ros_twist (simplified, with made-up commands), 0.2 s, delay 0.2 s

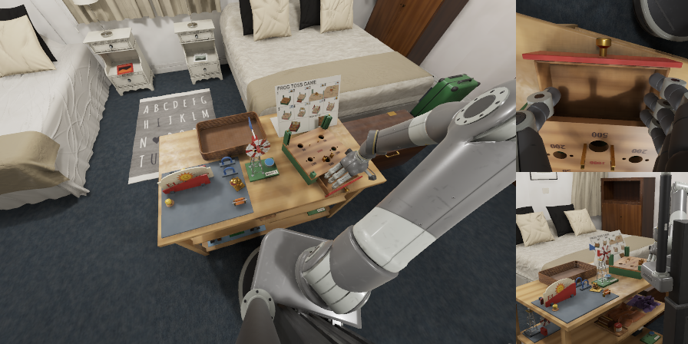R 548 -135 82, 8 5 -100, -67 74 -2, 122, tips 0 -73 177, 30 73 179, 0 73 179, -30 73 179. Camera 6 173 837, 51 13 -85, 25 -97 0

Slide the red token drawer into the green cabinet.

twist: {linear: {x: -0.126, y: -0.117, z: -0.026}, angular: {x: -0.30, y: 0.40, z: 0.41}}
gripper: {position: 0.107}
thumb: {thumb_x: 0.000, thumb_y: 0.033, thumb_z: 0.010}
index: {index_x: 0.000, index_y: -0.019, index_z: 0.004}
middle: {middle_x: 0.000, middle_y: -0.016, middle_z: 0.004}
ring: {ring_x: 0.000, ring_y: -0.019, ring_z: 0.004}
